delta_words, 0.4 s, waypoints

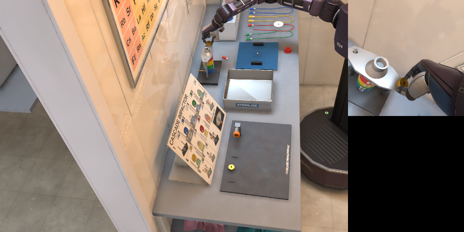R -1 1230 1650, 0 100 0, -96 0 27, 11, tips 16 24 104, 13 57 105, 6 38 52, -8 36 47, -19 35 43. Base. Camera 2142, -11 73 67, 99 15 0

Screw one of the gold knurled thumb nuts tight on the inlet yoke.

R near 1 tipaway 0 close 11t505536480i508462478m500501499r500501500l501500500 B500500500
